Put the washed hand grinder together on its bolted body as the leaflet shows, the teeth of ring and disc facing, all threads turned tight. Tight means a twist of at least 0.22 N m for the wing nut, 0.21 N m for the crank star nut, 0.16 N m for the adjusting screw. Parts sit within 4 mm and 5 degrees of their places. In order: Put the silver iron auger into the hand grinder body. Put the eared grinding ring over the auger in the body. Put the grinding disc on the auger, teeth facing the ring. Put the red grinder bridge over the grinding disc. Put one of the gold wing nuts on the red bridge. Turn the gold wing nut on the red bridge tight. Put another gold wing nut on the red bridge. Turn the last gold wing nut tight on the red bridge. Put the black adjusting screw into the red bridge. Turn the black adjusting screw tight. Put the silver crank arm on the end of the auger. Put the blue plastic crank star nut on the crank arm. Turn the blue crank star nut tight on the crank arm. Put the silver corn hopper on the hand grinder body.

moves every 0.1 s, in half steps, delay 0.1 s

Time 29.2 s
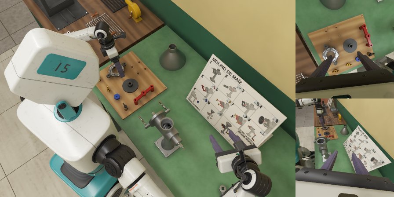C562 R547738335484564575598500521060e511747257 L436798455511599489545486412104e357752459

L472538547513472510500
L480526534509482507500
L487516521505490505500
L495510511504494502500
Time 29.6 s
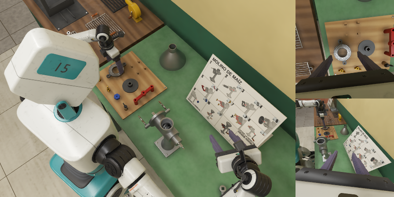C562 R547738335484564575598500521060e511747257 L429807466503600500564498423104e354753459

hold
hold
L500500500
hold
hold
